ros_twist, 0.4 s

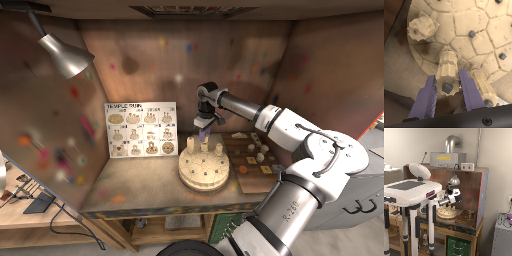R 725 -83 1032, 1 -1 -100, -75 66 -2, 32. Base. Head -2 36. Camera 257 -3 1432, 80 -3 -59, -4 -100 0

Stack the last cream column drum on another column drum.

twist: {linear: {x: -0.001, y: 0.000, z: -0.041}, angular: {x: 0.00, y: -0.01, z: 0.01}}
gripper: {position: 0.000}
cmd_vel: {linear: {x: 0.000, y: 0.000}, angular: {z: 0.000}}
head: {pan: 0.00, tilt: 0.00}
